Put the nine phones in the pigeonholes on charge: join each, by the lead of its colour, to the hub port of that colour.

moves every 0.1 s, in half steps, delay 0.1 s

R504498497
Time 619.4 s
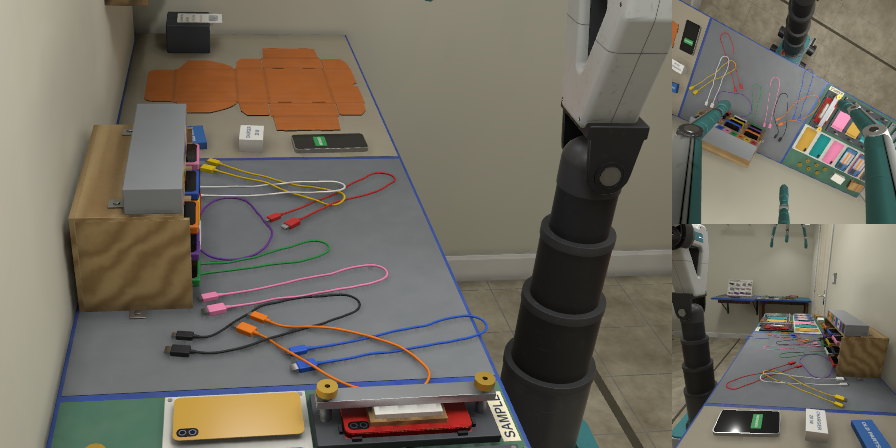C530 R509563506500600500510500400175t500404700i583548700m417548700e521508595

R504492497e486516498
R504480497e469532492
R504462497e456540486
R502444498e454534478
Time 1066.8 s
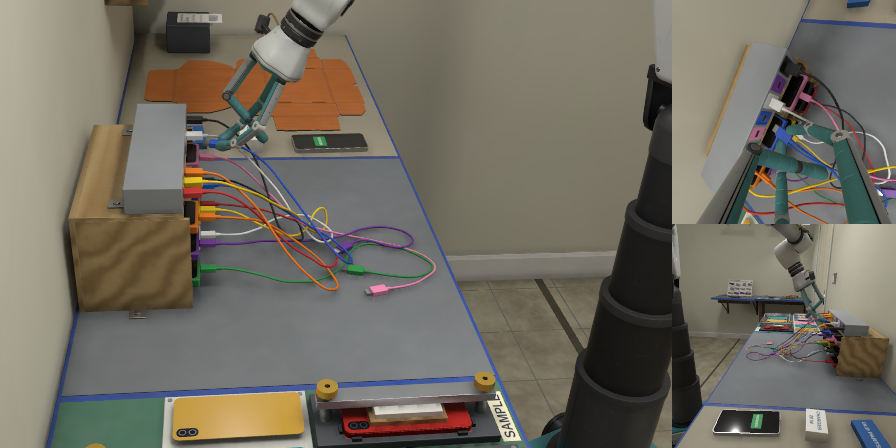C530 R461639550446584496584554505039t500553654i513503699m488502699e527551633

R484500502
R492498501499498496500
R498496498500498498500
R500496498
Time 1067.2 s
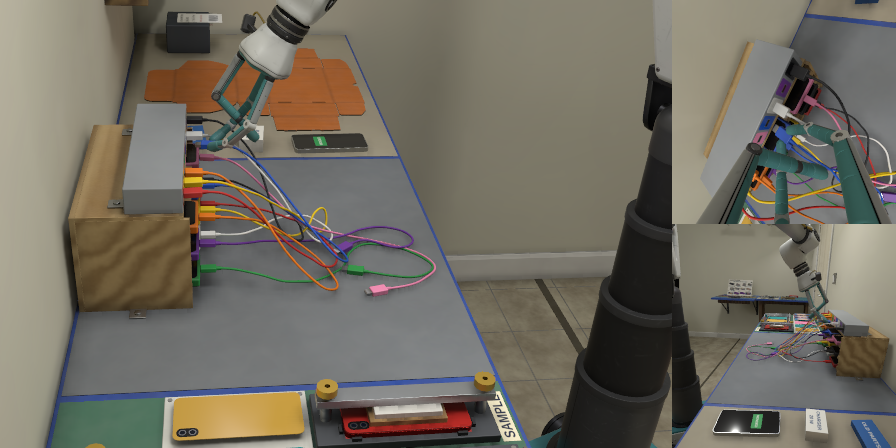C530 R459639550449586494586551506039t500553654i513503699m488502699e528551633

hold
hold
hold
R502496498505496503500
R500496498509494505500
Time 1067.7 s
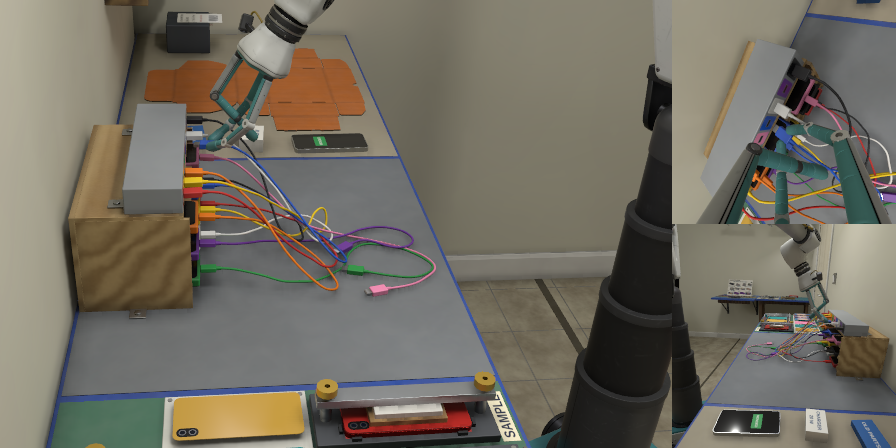C530 R459639550449586494586551506039t500553654i513503699m488502699e528551633

R495496497509494505500
R493496497507496503500
R492496497
R494496499
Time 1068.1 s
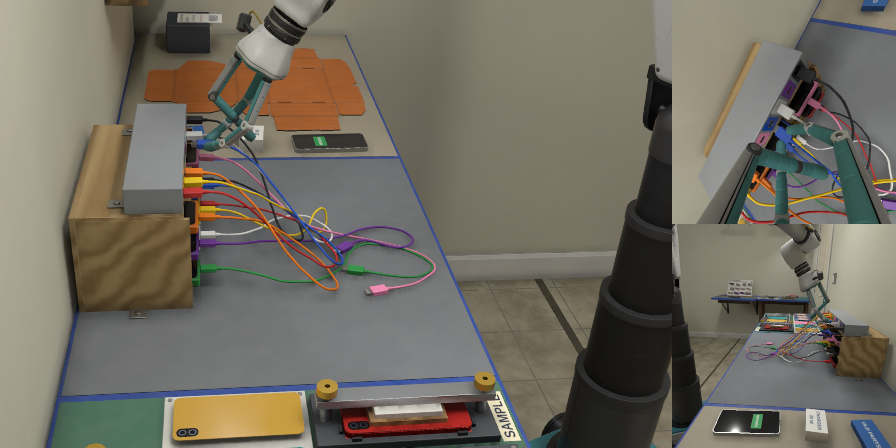C530 R458639550447585496584553511039t500553654i513503699m488502699e527551632

R494496499
R496496499e497492494
R496496499e497492494
R496498499e500496500
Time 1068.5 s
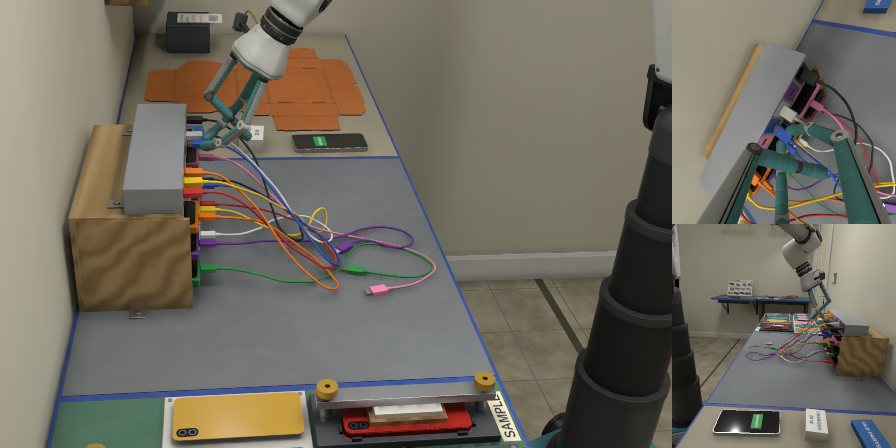C530 R456639550447585496584553511039t500553654i513503699m488502699e526550631

R495498497
R496498499
R495498497
R493496497
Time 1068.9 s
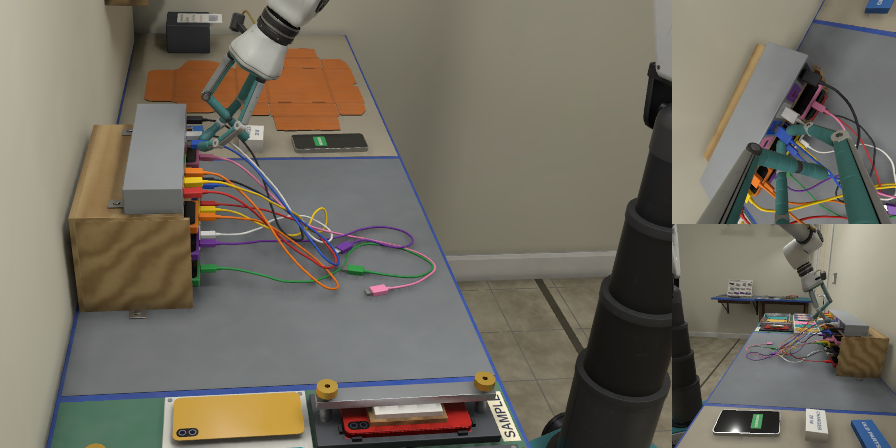C530 R455639549447585496584553511039t500553654i513504699m488502699e526550631

R492494497
R490494497
hold
hold
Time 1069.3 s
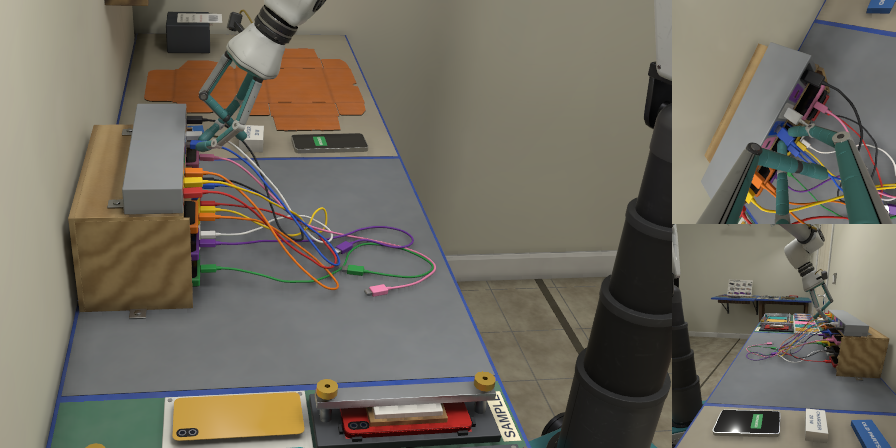C530 R454639549448585496584553511040t500553654i512507699m488504699e526550630

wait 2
R494498503
R493496505
hold
R490496503
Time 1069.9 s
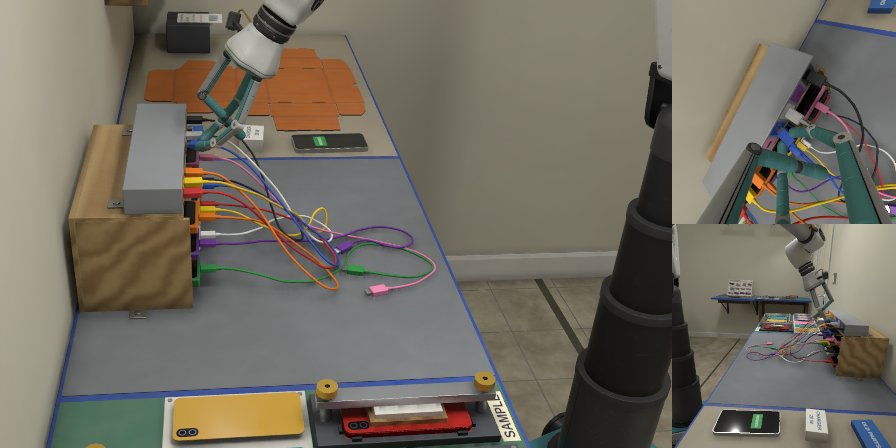C530 R454639549448585496584552511041t500553654i511509699m487505699e526550630

hold
R492498503
hold
hold
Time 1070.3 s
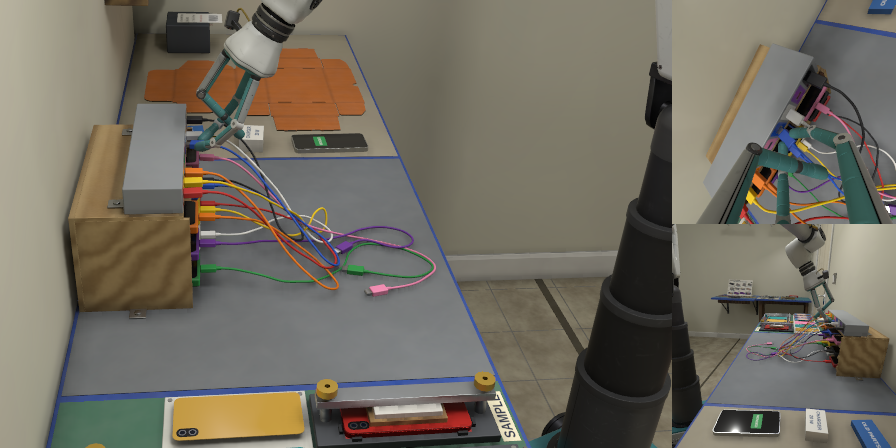C530 R454638549448585496584552511042t500553654i511510699m487506699e526550630

R496500503
R500500502
R504500501
R508500501
R508500501
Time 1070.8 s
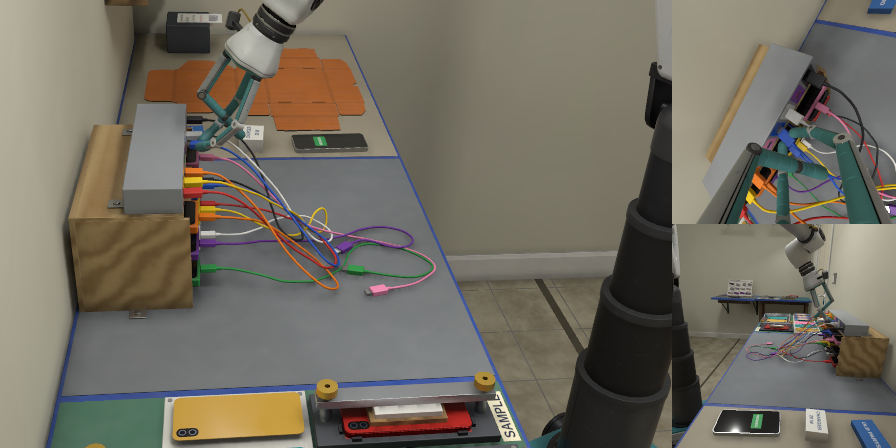C530 R454639549448585496584553511041t500553654i511508699m487505699e526550630

R508500501
R508500499
hold
hold
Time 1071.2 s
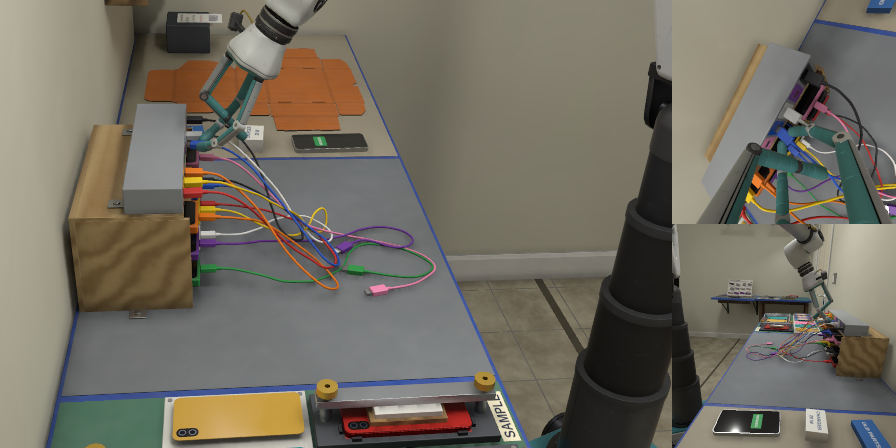C530 R455639549447585496584553511040t500553654i512507699m488504699e526550630

hold
R506496501500496500500
R508496501500490500500
R508496503500486500500
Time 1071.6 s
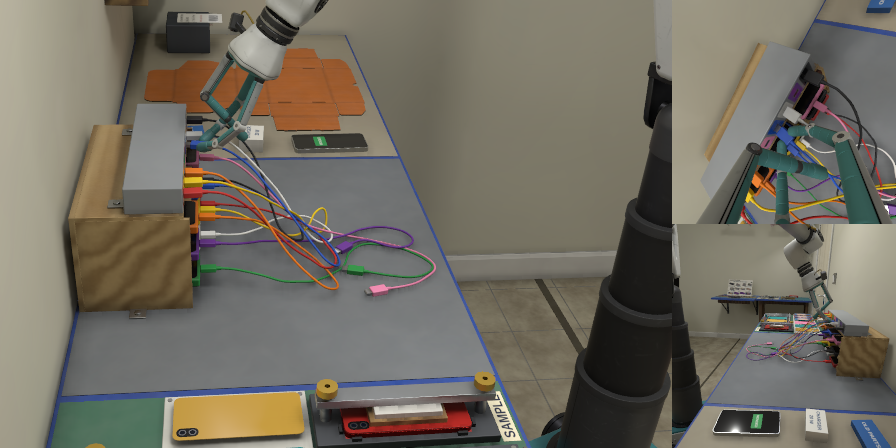C530 R455639549447585496584553512040t500553654i513506699m488503699e526550630

R508496503500484500500
R507496503500484500500
R506496501500488500500
R504498499500492500500
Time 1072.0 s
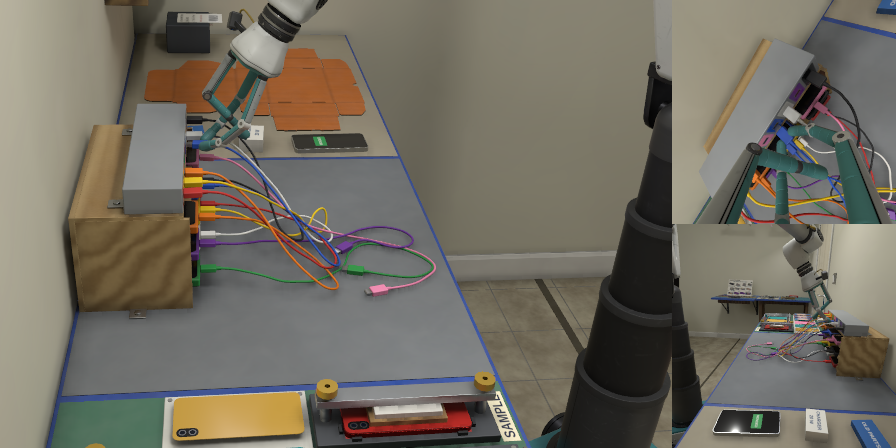C530 R456639549448585491583553519040t500553654i513506699m488502699e528550634

hold
hold
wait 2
R504498501500494500500
R504498501500490500500
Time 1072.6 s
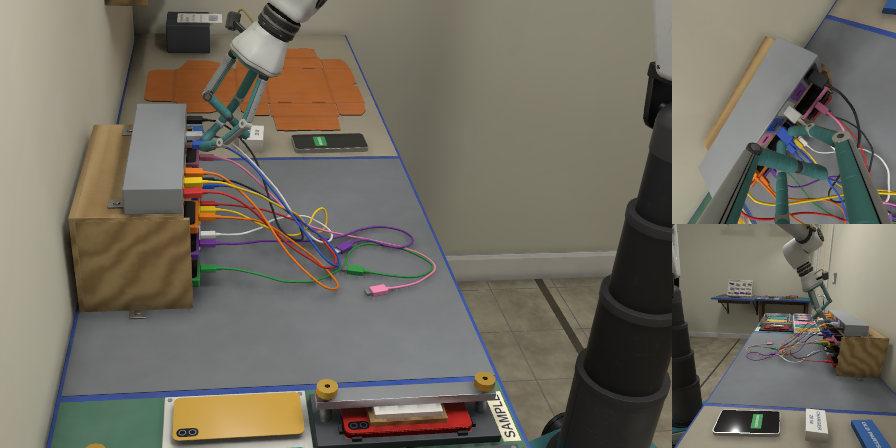C530 R456639549448585490582553521040t500553654i513506699m488502699e528550634

R502498502
hold
R500498500
R500498498
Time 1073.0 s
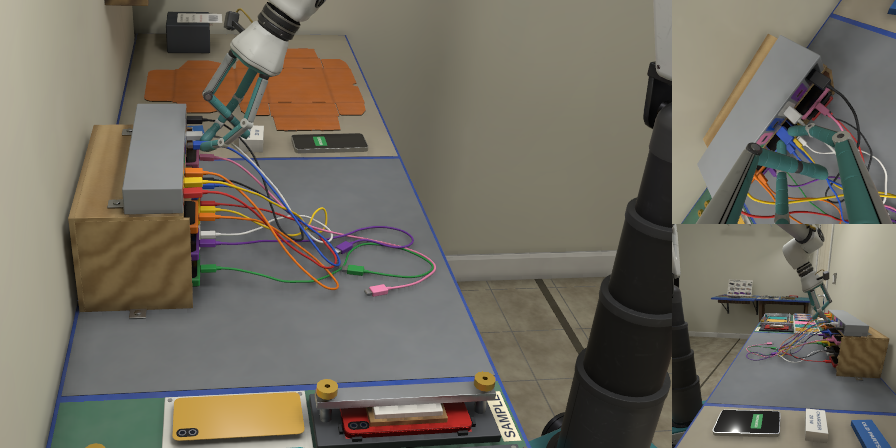C530 R456639549449585488582553524040t500553654i513506699m488502699e529550635

R498498498
R496498499
R495496497
R493496497
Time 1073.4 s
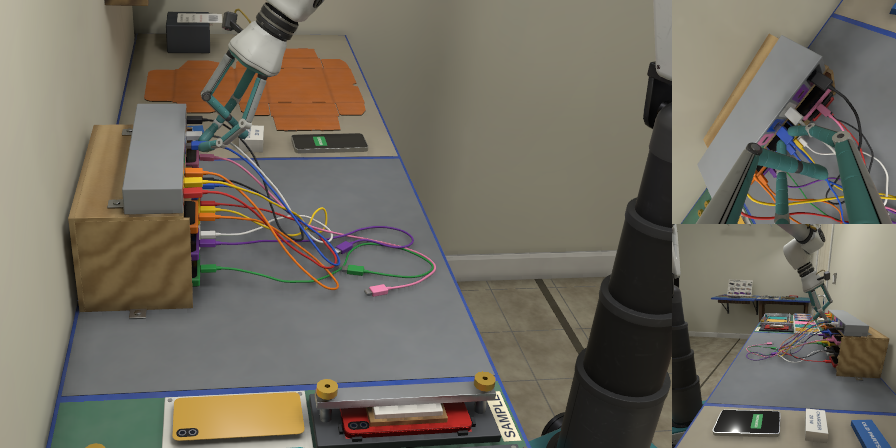C530 R455639549449585488582553524040t500553654i513506699m488502699e528551635

R492494497
R490494497
hold
hold
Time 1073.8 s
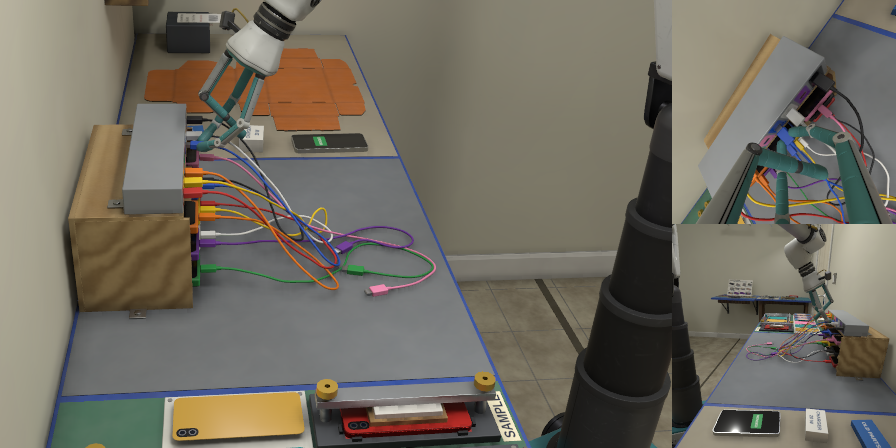C530 R454639549449585488582552524040t500553654i512508699m488503699e528551634

R494496499
hold
hold
hold
hold
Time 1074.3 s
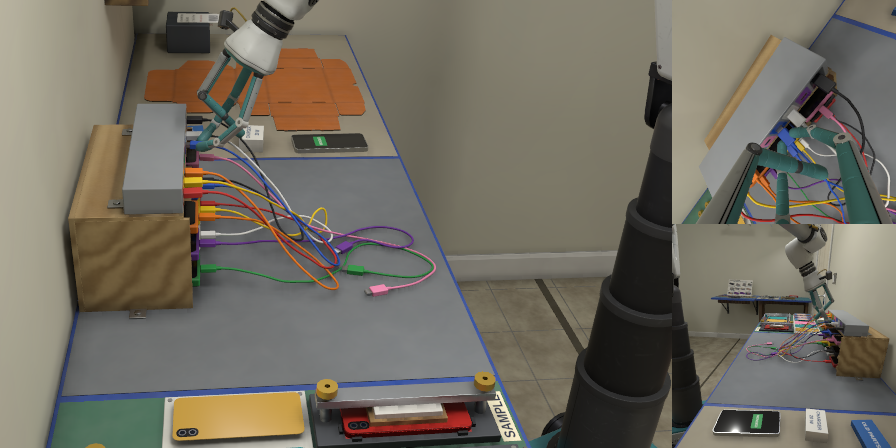C530 R454639549449585488582552524041t500553654i511509699m487504699e528551634

R494496499
hold
R492496499
R490496499
R488494500500500502500
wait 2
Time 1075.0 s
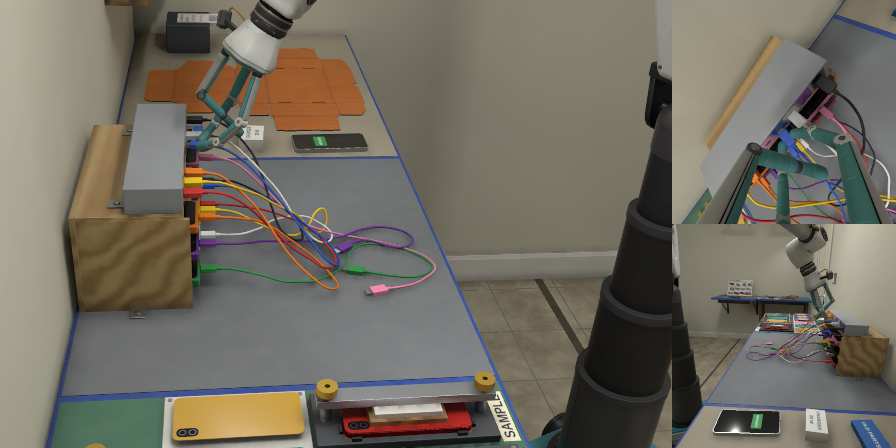C530 R453639549449585488582552525042t500553654i511511699m487506699e528551634

hold
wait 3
R490496499
R488494498
R486494498
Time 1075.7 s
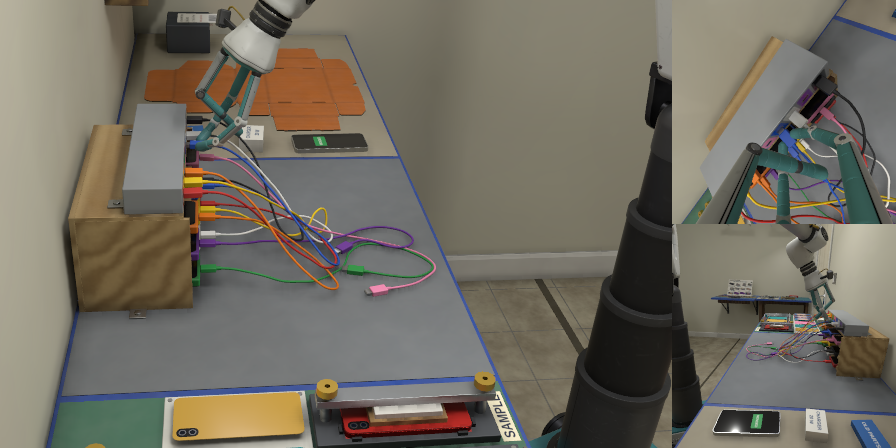C530 R453638549449585488582552525042t500553654i511511699m487506699e528551634

hold
hold
hold
hold
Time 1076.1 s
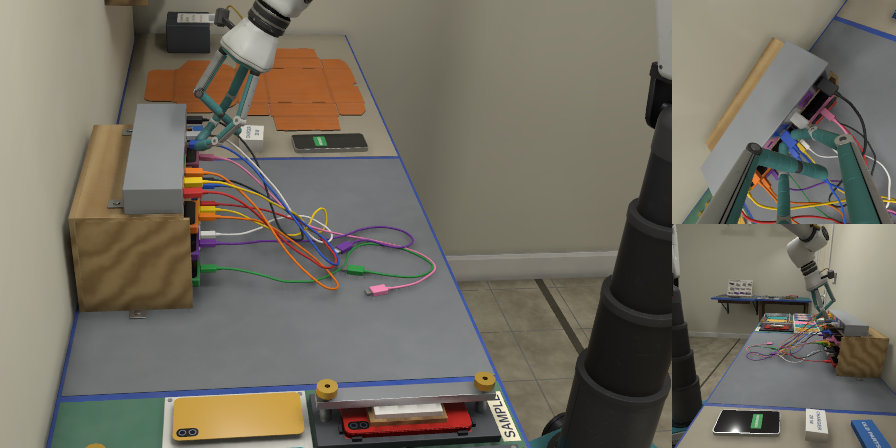C530 R453638549449586488582552525043t500553654i510513699m486507700e528550634

R494498499500506502500
R498498498500512502500
R500498498500518502500
R503498495498520502500
R504498497498518502500
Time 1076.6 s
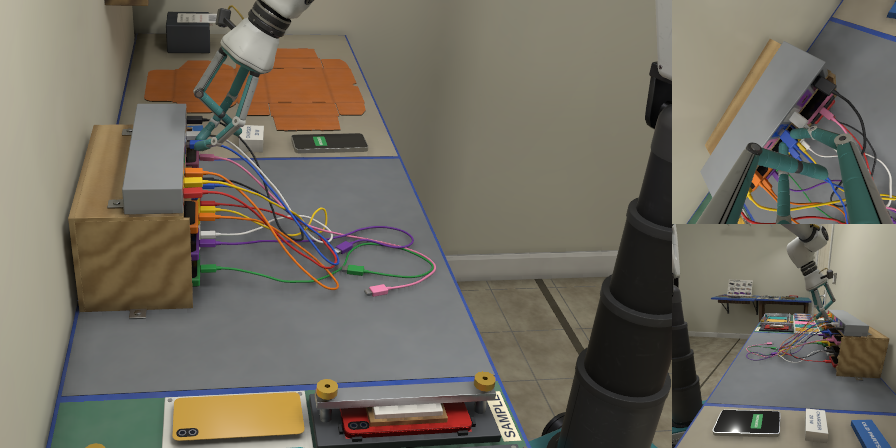C530 R453638549449586491583552521043t500553654i511511699m487507700e527551633

R504498497500514502500
hold
hold
hold
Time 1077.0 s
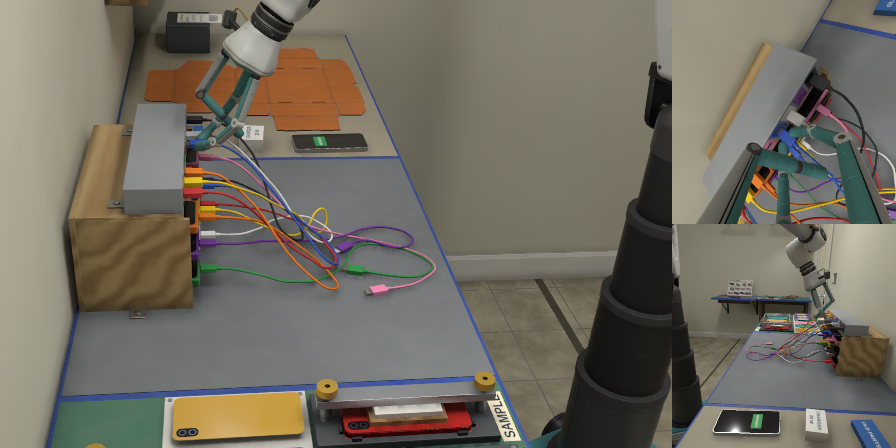C530 R453638549448585495584552515041t500553654i512509699m488506699e526551631

hold
Ri505503500m495503500
Ri509505500m491505500
Ri511507500m489506500
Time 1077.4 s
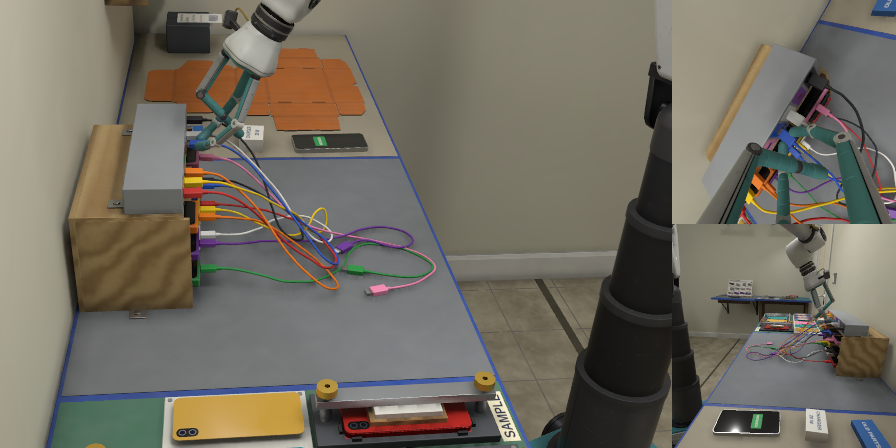C530 R453638549448585495584552514044t500553654i514510699m485508699e526551631

Ri513506500m495503500
Ri513505502m503499500
Ri512502504m506497500
Ri508498504
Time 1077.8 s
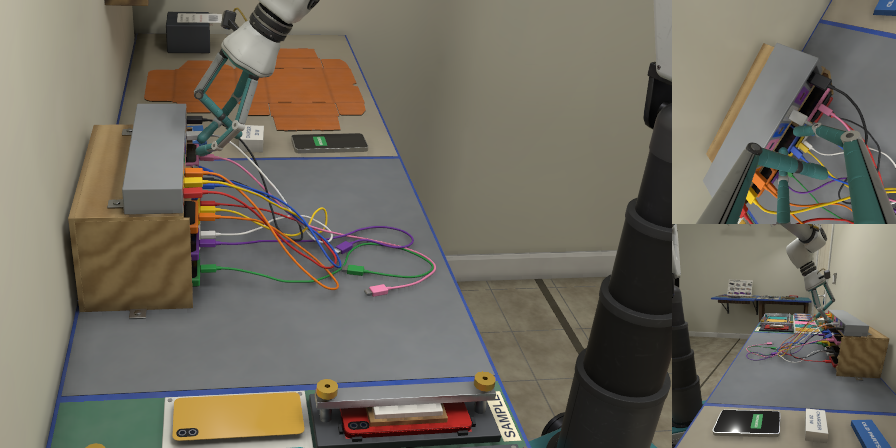C530 R453638549448585495584552514053t500553654i517513697m479511699e526551631

Ri504495504m502498500
Ri503494503
Ri502493502
Ri503496500
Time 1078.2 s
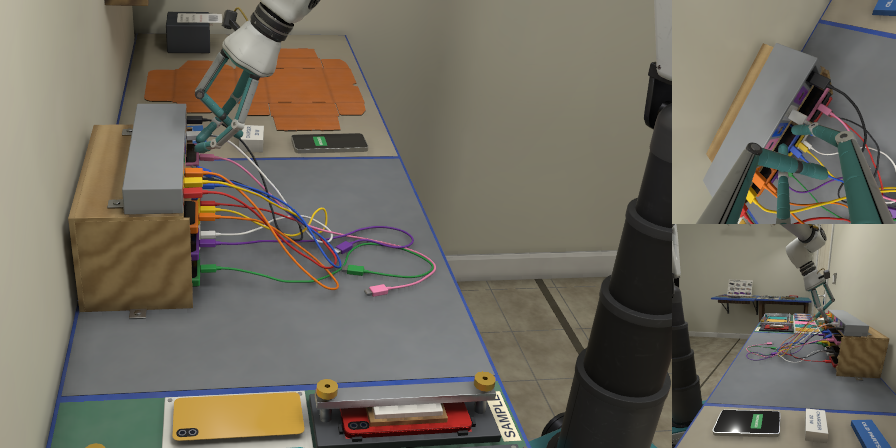C530 R453638549448585495584552514047t500553654i516510701m483508699e526551631

Ri503500498
Ri504505497
Ri506509496
Ri507511498
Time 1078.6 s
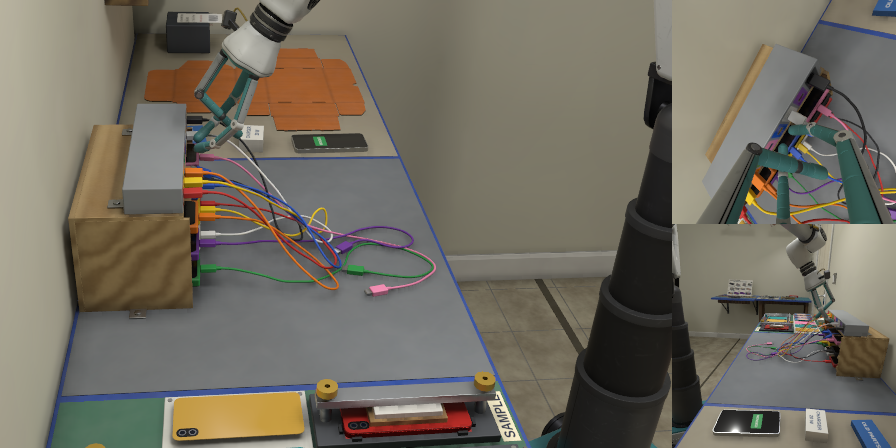C530 R453638549448585495584552514046t500553654i515509697m484508699e526551631

R504494499i508510501
R504490497i506504504
R505484495i496492504
R511478494i496486503
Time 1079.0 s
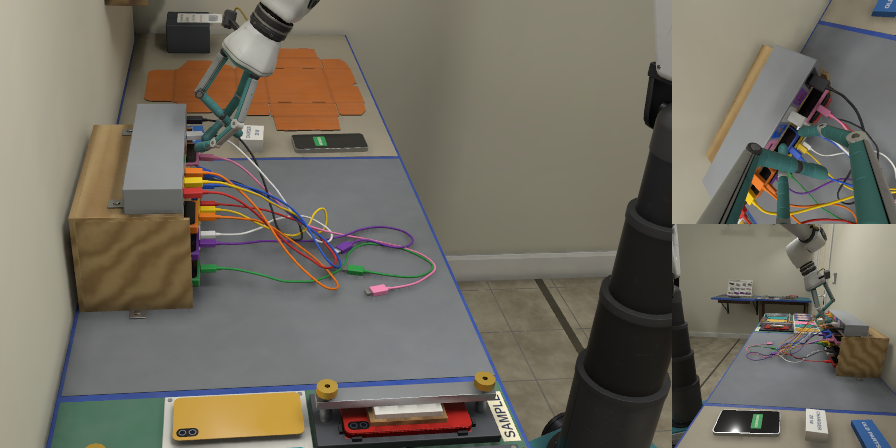C530 R453638549448585495584552514053t500553654i521520698m484508699e526550631

R524472497i498482502e503486510
R540468498i497485500
R559468501500502498500i498501499m500501500
R573472503499506492500i500508498
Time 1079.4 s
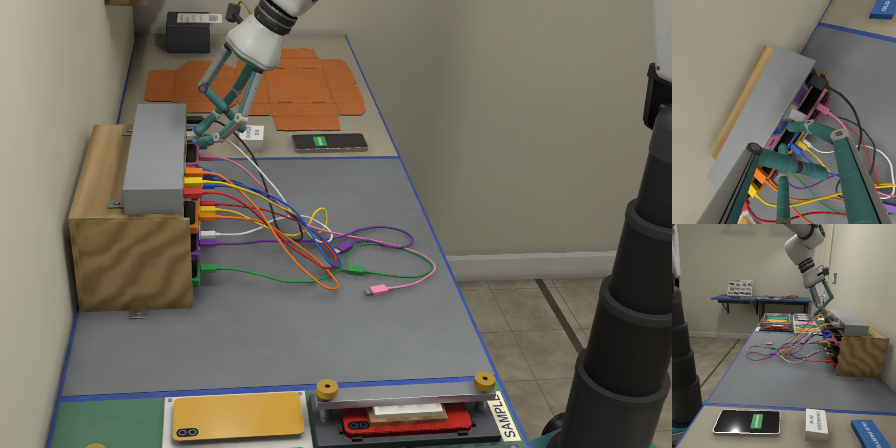C530 R455635549448585495584553514046t500553654i517501701m484508699e527549632

R582484506499512482500i502509499m499502500
R584496508498518474500
R578506507498522470500
R568512508500522470500
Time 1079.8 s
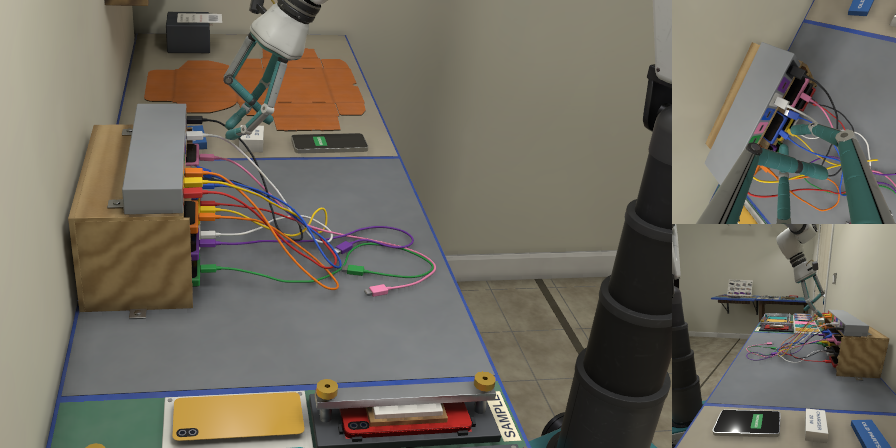C530 R468633550455589497589545508048t500553654i517509699m483510699e528548634

R553512506498518474500
R541510504499514478500
R529506502500510484500
R520502501
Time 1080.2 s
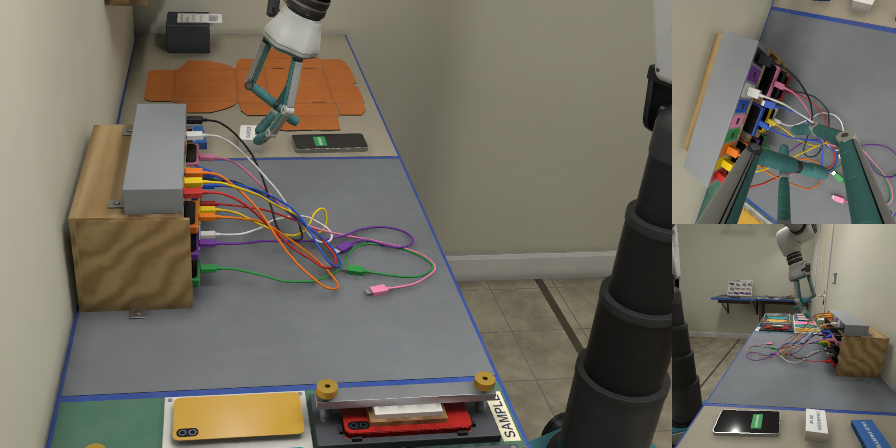C530 R476635551466594500594534500048t500553654i517509699m483510699e528548634

R514500500501504494500
hold
R506498499500502498500
R504498499
